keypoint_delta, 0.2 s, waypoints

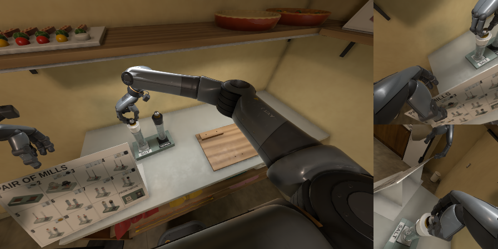R -267 420 423, -1 100 1, -95 0 -30, 20, tips 17 27 123, 25 64 125, 6 63 125, -13 40 66. L -448 346 191, 18 94 -30, 50 -35 -79, 59, tips 17 -9 124, 27 -85 125, 6 -85 125, -16 -85 121. Base. Head -16 47. Camera 683, 0 73 68, 100 0 0

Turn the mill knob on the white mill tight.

R500500500483500495515500506t501513497i500497499m500496498r500500498 L499500500503499497499502504t500500500i500500500m500500500r500500500 B500500500
